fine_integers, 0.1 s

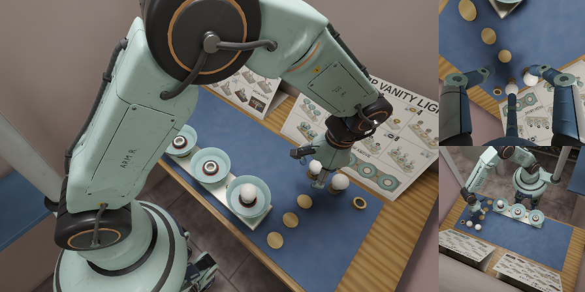R 424 -248 176, -1 1 -100, 92 39 0, 67, tips 0 -41 146, 36 21 146, -36 21 147. Base. Camera 41 -279 743, 39 42 -82, 69 -72 -4
42383,-24813,17584,-17201,-26111,-60,6727,0,-4144,14618,3604,2068,14622,-3610,2129,14667,0,0,0

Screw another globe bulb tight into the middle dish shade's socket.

44991,-26708,16684,-10761,-29368,-139,6753,0,-4133,14620,3616,2085,14620,-3636,2135,14670,-11,-4,0
